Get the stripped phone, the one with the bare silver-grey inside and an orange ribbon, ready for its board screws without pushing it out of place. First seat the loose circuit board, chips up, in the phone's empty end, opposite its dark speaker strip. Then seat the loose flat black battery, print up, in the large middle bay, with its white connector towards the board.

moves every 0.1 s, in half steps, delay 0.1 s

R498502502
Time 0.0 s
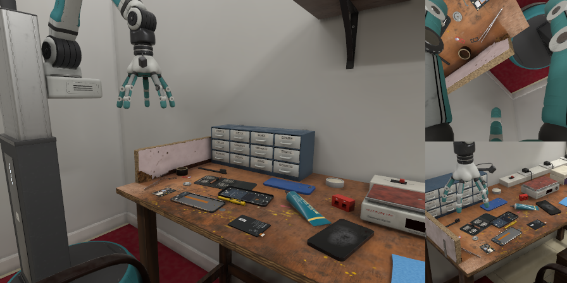C509 R445501449500600500425500566158t500410647i585472647m553573647r447573647l415472647e380372489

R500502498500508500500t500504500i496501500m498497500r502497500l504501500
R504500494500522500500t500507500i493502500m496494500r504494500l507502500
R507500490500536500500t500510500i491503500m494492500r506492500l509503500
R509502485500548500500t500510500i491503500m494492500r506492500l509503500
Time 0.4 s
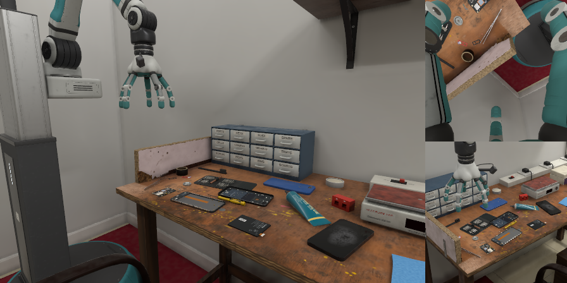C509 R446501448500600500440500580145t500419647i577475647m547565647r453565647l423475647e380373489

R511502483500560500500t500508500i490503500m494492500r506492500l510503500
R513502481500566500500t500506500i490503500m494492500r506492500l510503500
R515502479500568500500t500505500i490504500m494491500r506491500l510504500
R513504481500570500500t500506500i490504500m494491500r506491500l510504500
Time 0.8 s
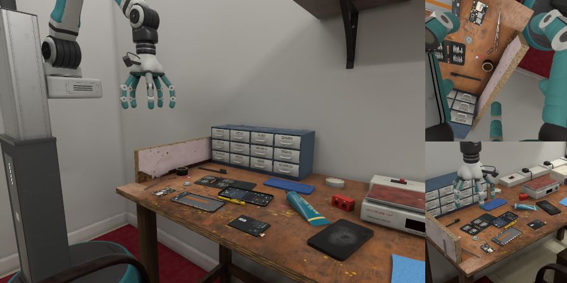C509 R449501444500600501480499598125t500427647i566478647m541556647r459556647l434478647e383375486

R513506481498570500500t500507500i490504500m494491500r506491500l510504500
R513506479498570500500t500507500i490503500m493491500r507491500l510503500
R513508479500570500500t500508500i489503500m493491500r507491500l511503500
R513508481500570498500t500508500i489503500m493491500r507491500l511503500
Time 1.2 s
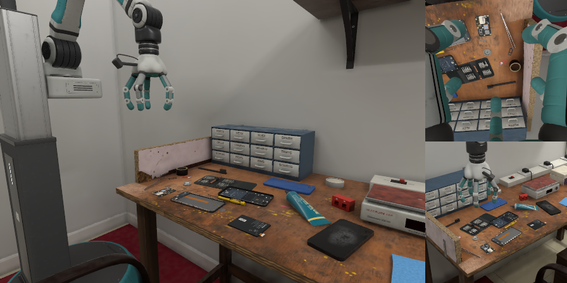C509 R452502439500600500534500594102t500436647i554483647m533546647r467546647l446482647e386377483

R511514483500570500500t500509500i489503500m494491500r506491500l511503500
R509516485500570500500t500508500i495502500m497496500r503496500l505502500
R507520488498570500500t500509500i496502500m497497500r503497500l504502500
R507522490498570500500
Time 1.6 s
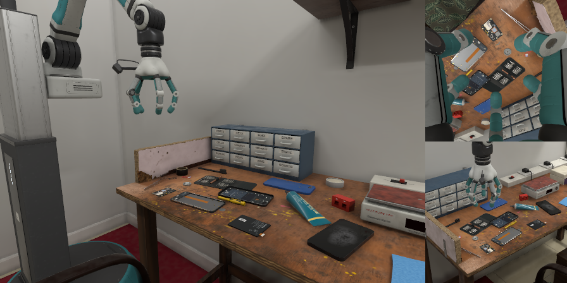C509 R454506435500600500578500563083t500447647i545485647m528539647r472539647l455485647e389380480

R506524494500570500500t500505500
R504524494500570498500t500502499i498500499m499498499r501498499l502501499
R502524496500566498500t500507499i491503498m495492498r505492498l509503498
R500522500500558500500t500502500i500499500m500499500r500499500l500499500
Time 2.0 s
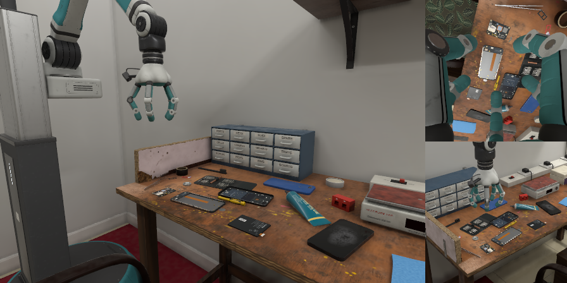C509 R456511433500600500599500515073t500453646i542487646m525535646r474535646l458487646e392383478

R500520500500542500500t500503500i498501500m499498500r501498500l502500500
R500520500500526500500t500500501i504499501m503503501r497504501l496498501
R498516500498514500500i503499500
Rt500499500
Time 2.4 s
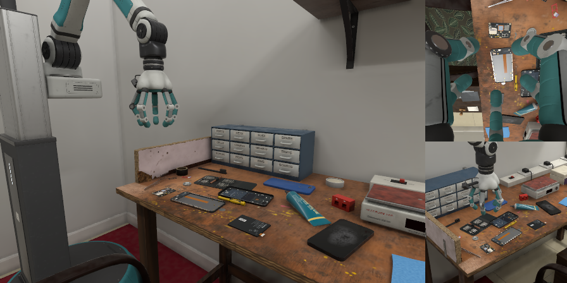C509 R456515433500600500600500491073t500455647i542486647m526536647r474536647l458486647e394385477

hold
Rm500501500
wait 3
R498502504
hold
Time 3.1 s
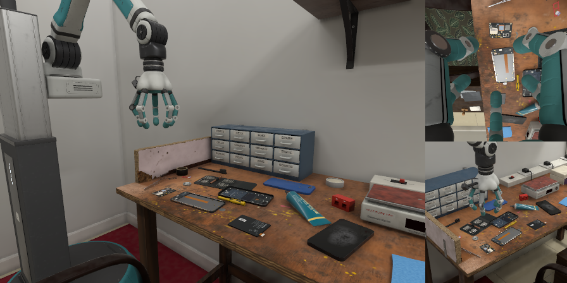C509 R456515433500600500600500491075t500454647i544486646m527537647r473537647l457486647e394385477

hold
hold
R498504500
R498512500e498510500
R498524502e496524500
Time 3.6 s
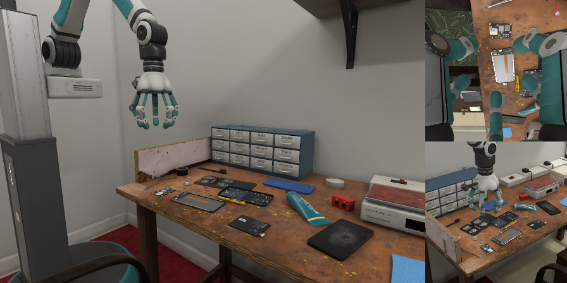C509 R456516433500600500600500491075t500454647i544486646m527537647r473537647l457486647e394386477

R498536502e496534502
R500544502e500540500
R500552502e504544498
R498552500e502542498
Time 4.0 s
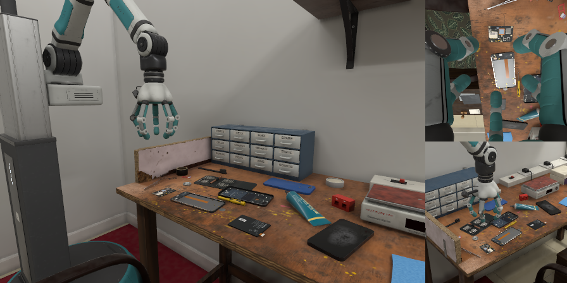C509 R456526433500600500600500491075t500454647i544486646m527537647r473537647l457486647e394395477

R498544500e500540498
R498538502e496536502
R498538502e496538502
R498544502e498540500
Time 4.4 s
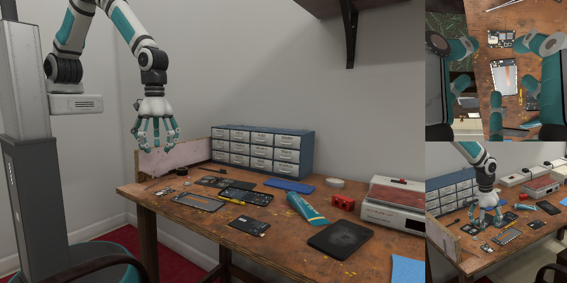C509 R456535433500600500600500491075t500454647i544486646m527537647r473537647l457486647e394404476

R500542502e498540500
R500540502e498538500
R498540500e498538500
R498540500e498538500
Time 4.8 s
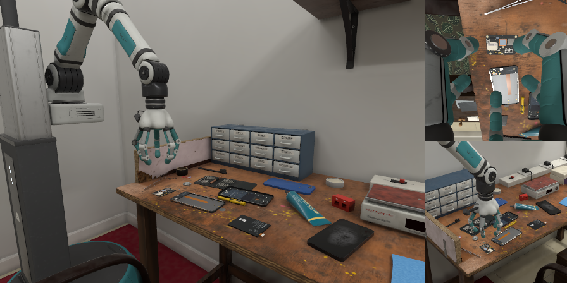C509 R456544433500600500600500491075t500454647i544486646m527537647r473537647l457486647e394413476

R498540502e498538500
R498540502e498538500
R498542502e498538500
R500542500e498538500
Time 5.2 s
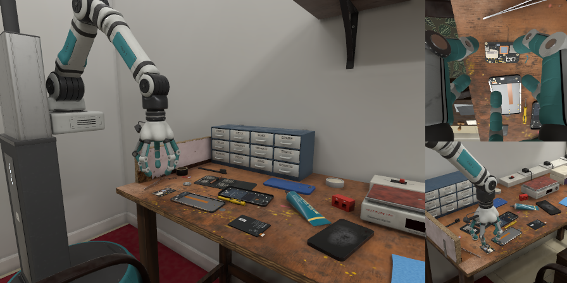C509 R456553433500600500600500491075t500454647i544486646m527537647r473537647l457486647e394422476

R500538500e498538500
R498530502e494534504
R498520502e492524504
hold
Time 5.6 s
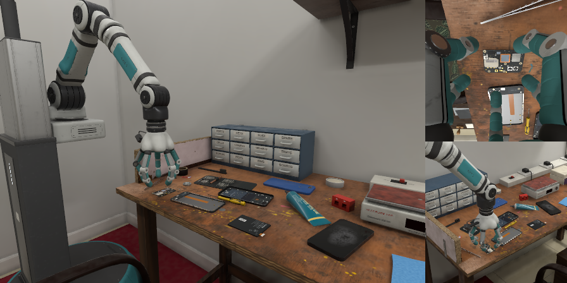C509 R456560433500600500600500491075t500454647i544486646m527537647r473537647l457486647e394430477

hold
hold
hold
hold
Rt500502500i499500500m499498500r501498500l502501500
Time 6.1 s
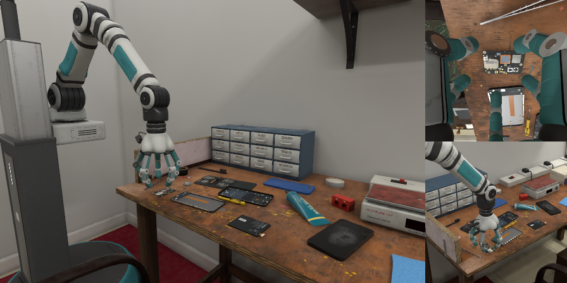C509 R456560433500600500600500491075t500454647i544486646m527537647r473537647l457486647e394430477

R500506502i497501499m498497499r502497499l503501499
R502510504t500504499i495502499m496495499r504495499l506502499
R502512504t500502500i498501500m499499500r501499500l501500500
R500512504i500500501
R500512504
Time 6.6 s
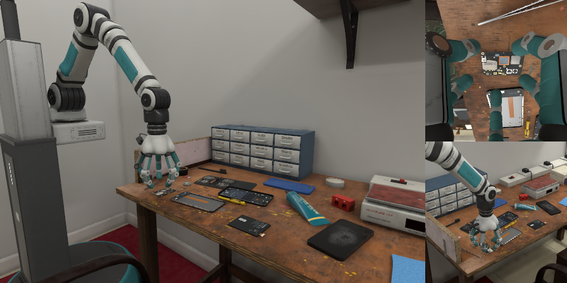C509 R456562434500600500600500491068t500457646i540487646m524533646r475534646l461487646e395431477

R502512506m501501500
R502512506l499500500
R502510504
R502510504
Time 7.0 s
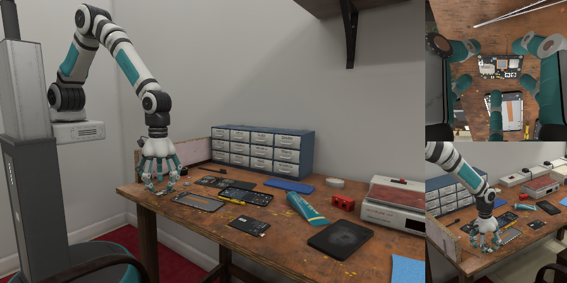C509 R457564435500600500600500491069t500457647i541487647m525535647r475535647l459486647e396432476

R502510504
R500512504
R500512504502500498500
R502512504
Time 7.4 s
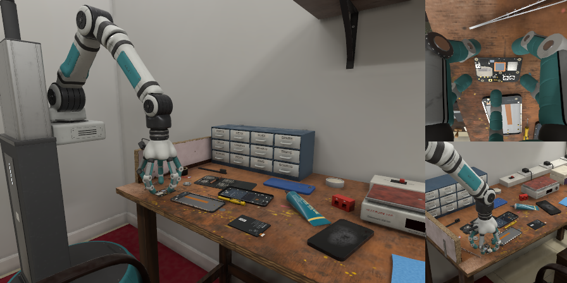C509 R457566435500600500600500491069t500457647i541487647m525535647r475535647l459486647e397433476

R502510504
R500508504
R500508502
R498508500
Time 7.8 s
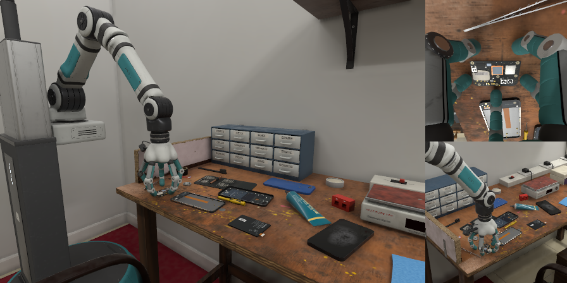C509 R458568436501600501600499491069t500457647i541487647m525535647r475535647l459486647e398434475

R498502502
R498500502
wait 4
Rt500501500i499500500r500499500
R500502500t500504500i496501500m498497500r502497500l504501500
Rt500502499i497501499r502497499l503501499
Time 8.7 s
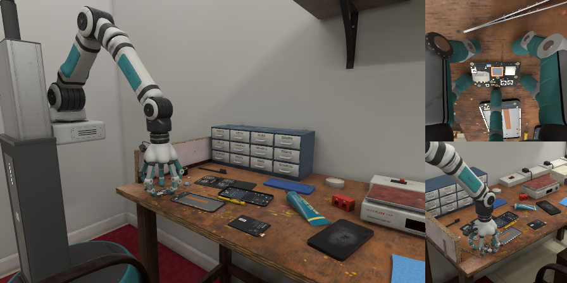C509 R458568436501600501600499491067t500459647i540487647m525534647r475534647l459487647e398434475

Rt500504499i495502499m497495499r503496499l505502499
Rt500503499i495502499m497496499r503496499l505502499
hold
Rt500500501i500500501m499499501r500500501l500500501
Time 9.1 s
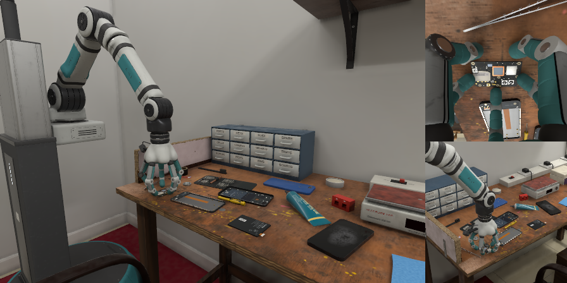C509 R458568436501600501600499491057t500463646i535489646m522530646r479529646l465489646e398434475

Rt500503501i498501501m498498501r501498501l502501501
Rl498500501
Rt500501499i497501499m498498499r502498499l502501499
Rt500500499i497501498m498497498r502498498l503501498
Rt500503499i495501498m496495498r503496498l507502498
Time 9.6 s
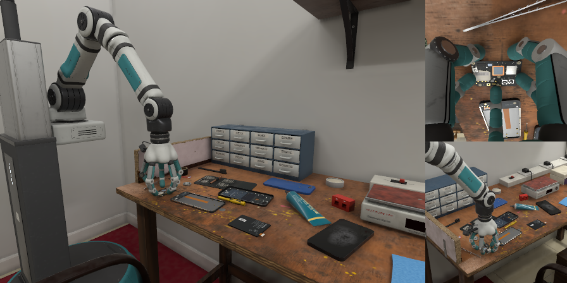C509 R458568436501600501600499491054t500465646i533490646m521529646r480528646l465489646e398434475

Rt500503500r502497500
Ri497501500m496496499l505502500
hold
hold
hold
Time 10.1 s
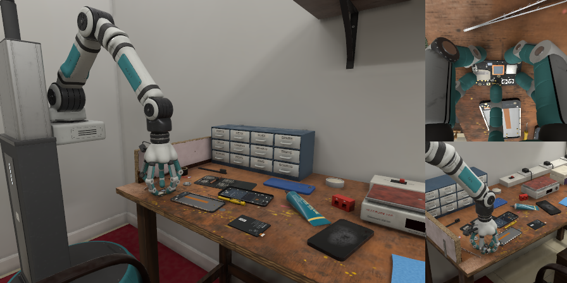C509 R458568436501600500600500491050t500467646i528491645m522528647r482525646l467488646e398434475

Rr501499499
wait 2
R498494500
R502482500
R514470491500500500500
R529464480
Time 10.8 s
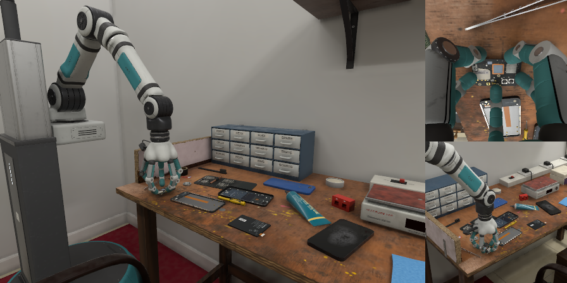C509 R459565435500600501600500491049t500467646i528491645m521527646r482525645l467488647e397433476

R546470467500496500500
R564478457498492500500
R574488452498490500500
R575496450500490498500
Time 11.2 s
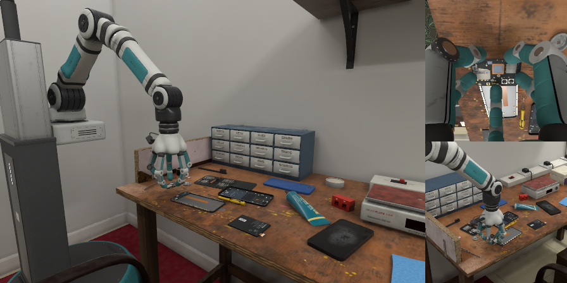C509 R470559427500600500600500495049t500467646i528491645m521527646r482525645l467488647e402440473

R575502448500490498500
R575506448498490498500
R568512454498492498500
R558514463498494498500
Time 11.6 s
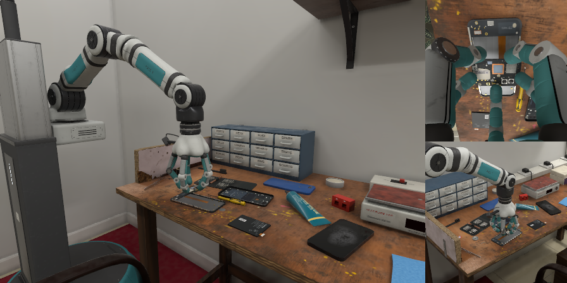C509 R487559415500600500600500503049t500467646i528491645m521527646r482525645l467488647e411457466

R543518472
R527520483
R512516491
R504506498
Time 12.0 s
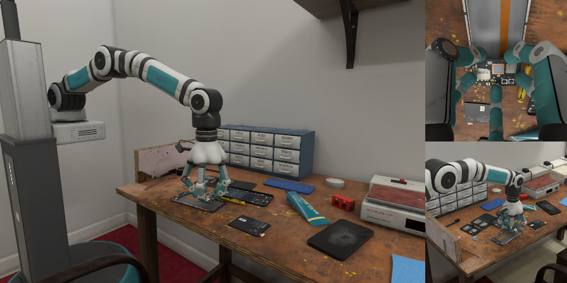C509 R496563410500600499600500505049t500467646i528491645m521527646r482525645l467488647e415469464

hold
hold
hold
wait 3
R498506500
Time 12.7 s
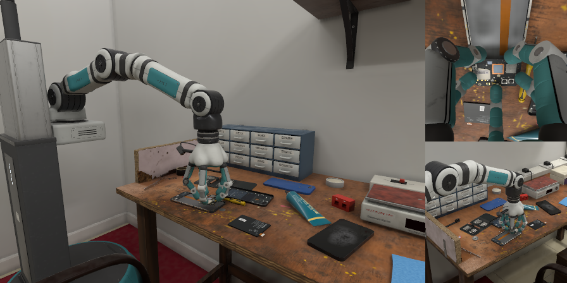C509 R496564409501600499600499505049t500467646i528491645m521527646r482525645l467488647e415469464

R500510500500500498500
R500512500
R498512502
R498510502
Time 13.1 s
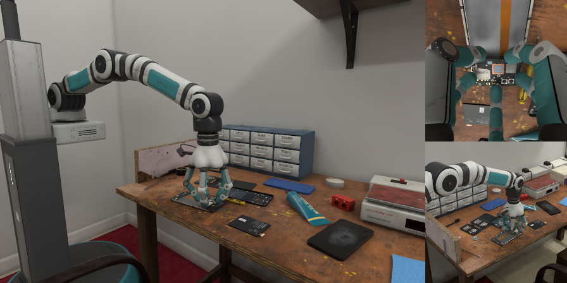C509 R496565409502600499600498505049t500467646i528491645m521527646r482525645l467488647e415470464

hold
hold
R498502502
hold
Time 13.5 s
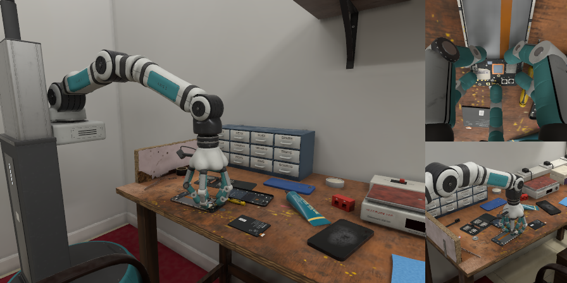C509 R496566409502600499600498505049t500467646i528491645m521527646r482525645l467488647e415471464

hold
hold
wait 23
R500500500502500504500
R502498500504500508500
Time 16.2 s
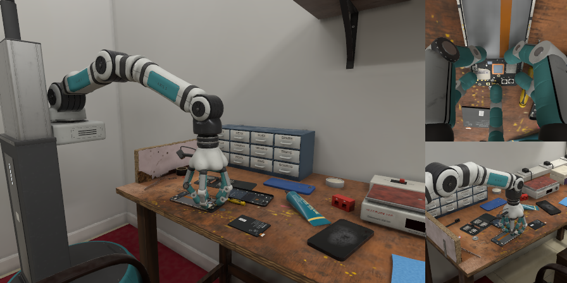C509 R496566409501600499600499505049t500467646i528491645m521527646r482525645l467488647e416472463

R500500502
R496500502
R494498502
hold
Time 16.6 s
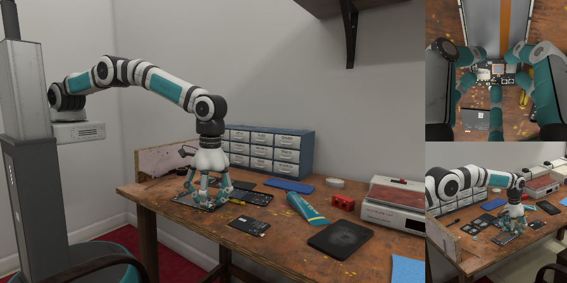C509 R496566409498600501600502505049t500467646i528491645m521527646r482525645l467488647e416474463

hold
hold
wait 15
R500502502
Rt500499500i501499500m497498499r500500501l503502499
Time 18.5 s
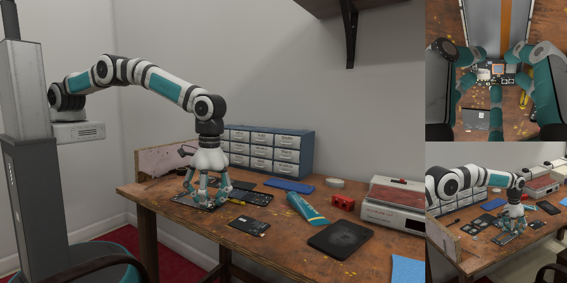C509 R496566409498600501600502505049t500467646i528491645m521527646r482525645l467488647e416474463

Rt500498501i504498501m499500500r498503501l500501500
Rt500496501i507498501m500503500r496505501l498501500
Ri506498501r496505501
Ri504499501m501503500r497504501l498500500
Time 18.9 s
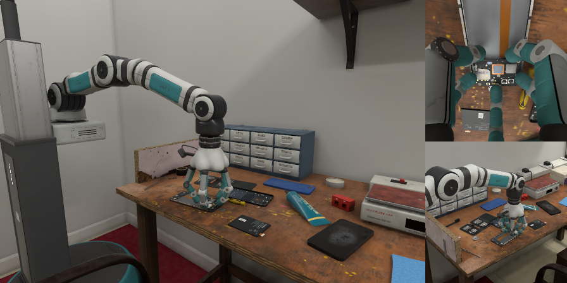C509 R496566410498600501600502505054t500465647i533489646m521529647r480528646l466489647e416474463

Rt500498500
Rt500497500i503499500m502502500r499502500l498499500
hold
Rm501501500
Rt500499500i502500500m501501500r499501500l498500500
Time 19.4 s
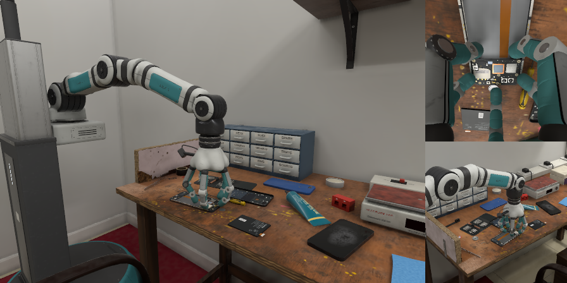C509 R496566410498600501600502505062t500461647i537488646m523532647r477532646l463488647e416474463

Rt500498500i503499500m501502500r498502500l497499500
R498498502i501499500m501501500
R498494500t500498500i502499500m501502500r498502500l497499500
R498492500
R498490502t500499500m501501500l499500500
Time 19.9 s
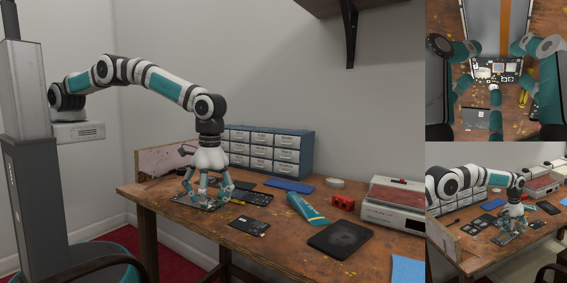C509 R496565409498600501600502505067t500458647i540487646m524534647r475534647l460487647e416474463

R498488502
R498492502
hold
hold
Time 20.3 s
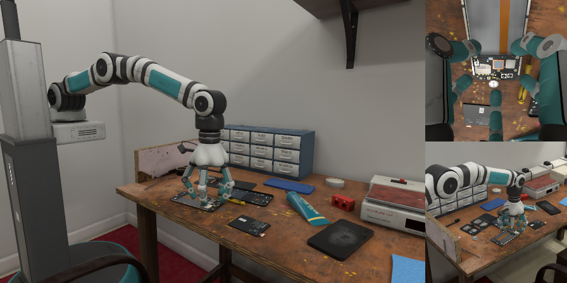C509 R496563410498600501600502505068t500458647i540487646m525534647r475534647l460487647e416473463

R504498498498500494500
R510496493493500488500
R513494489489502483500
R517496489485502479500
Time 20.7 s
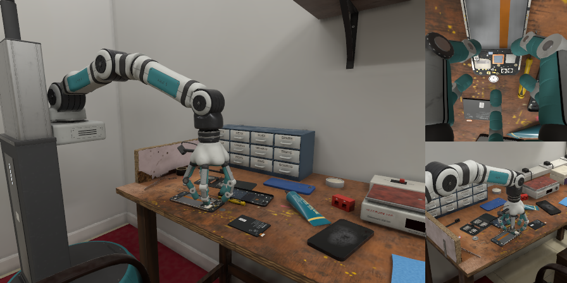C509 R498563408506600497600494504068t500458647i540487646m525534647r475534647l460487647e414468464

R519496489485502479500
R519500489487502483500
R515508489491500488500
R512514493496500494500
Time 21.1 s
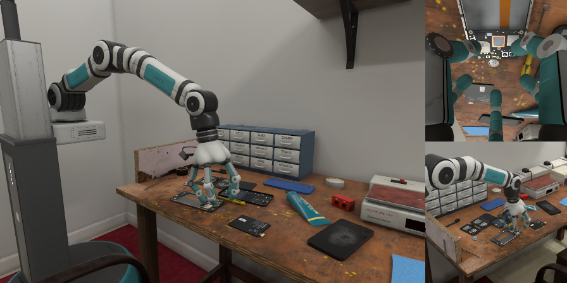C509 R503563405519597487598482505068t500458647i540487646m525534647r475534647l460487647e413463465

R506516498
R500512500500500498500
R498510500
R498512500
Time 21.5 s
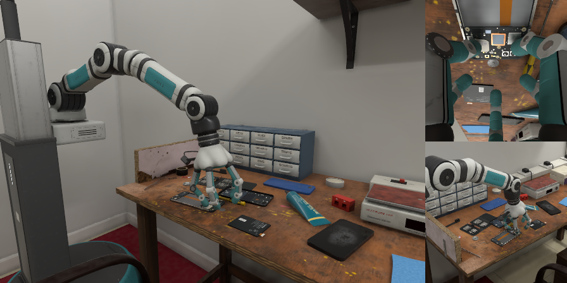C509 R504565404520597487598481505067t500459646i540487646m525534647r475534647l460487647e414465465

R500514502
R500518502t500498501
R500520502i501500501
R500524502
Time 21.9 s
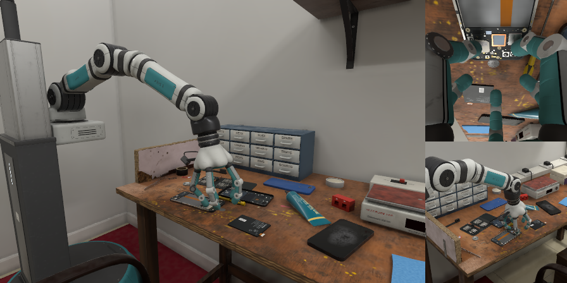C509 R504565404519597487598481505067t500459646i540487646m525534647r475534647l460487647e414465465

Rt500497501
hold
Rt500496502i502498502
R498522502
Rt500495502
R498518502i503497502
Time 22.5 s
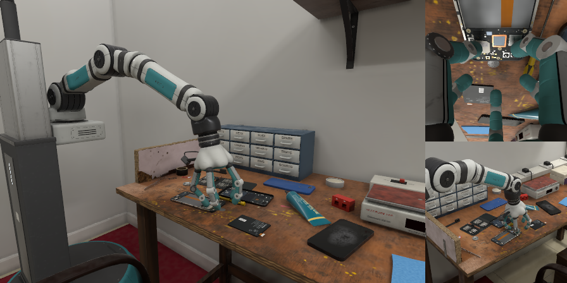C509 R504565404519597487598481505067t500460646i539488646m525534647r475534647l460487647e414466465

R498512502t500494502i504497502
R498502502t500494502
R496494502t500494502i505497501
R500486498498500496500t500492501i507497501m502502500r499502500l498499500
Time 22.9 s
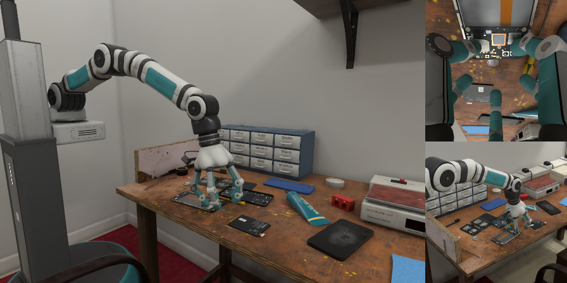C509 R504564404519597487598481505069t500456648i541486648m525534647r475534647l460487647e414465465

R507476490494502492500t500491500i507497499m504505500r497505500l494498500
R519470477489504487500t500493499i507498499m505508500r495508500l491497500
R528472464487506483500t500494499i508498499m506509500r493509500l490497500
R535476452485506481500t500493499i509498500m507510500r493510500l489496500
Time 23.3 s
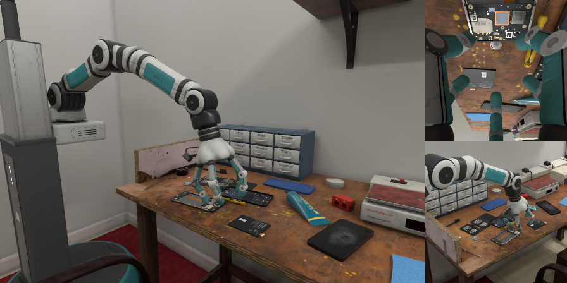C509 R509558399527594480596473503087t500446647i549483647m530541647r470541647l452484647e413463465

R543478444483506477500t500491500i510497500m507510500r493510500l489496500
R549482439483508475500t500490500i511497500m507510500r493510500l489496500
R551486437481508475500t500489500i511497500m507509500r493509500l489496500
R547494441481508477500i508498500m505507500r495507500l491497500
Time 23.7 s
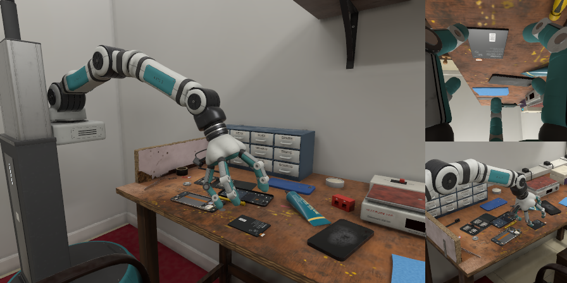C509 R520554385541584466590457503114t500434647i562480647m538553647r462553647l439480647e414470462

R539500450485506481500
R532506460489504487500
R522510471494502492500
R513510483
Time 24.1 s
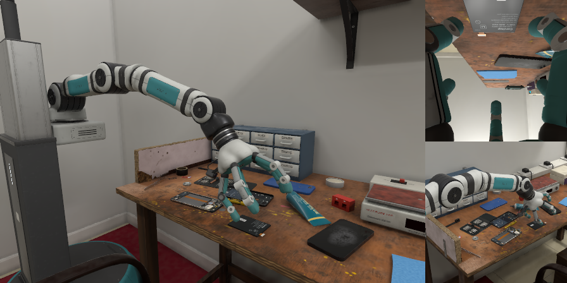C509 R528555375548577458586449504123t500430647i566479647m541557647r459557647l433478647e416485460

R504506494
R500502500
hold
hold
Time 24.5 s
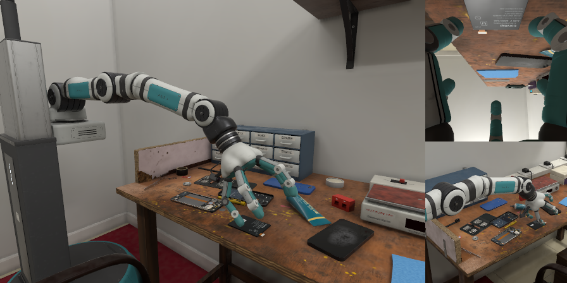C509 R528555374548577458585448504123t500430647i566479647m541557647r459557647l433478647e416489459

R498502502
R498506502
R496510502
R496510502
R498510502
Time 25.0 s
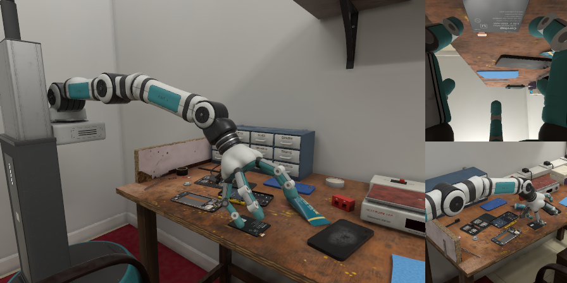C509 R528556375549577458585448504123t500430647i566479647m541557647r459557647l433478647e416489459

R498512502
R496510502
R498506502
R498504502
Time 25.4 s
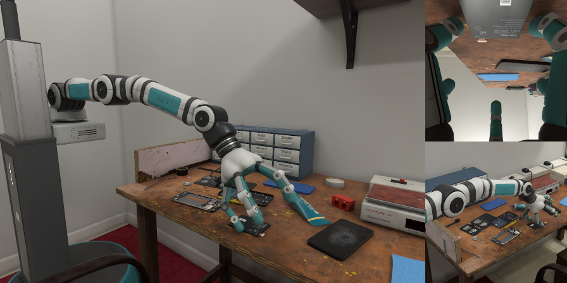C509 R528558375549577458585448504123t500430647i566479647m541557647r459557647l433478647e416490459

R498508502
R498504502t500499500
R498500502
hold
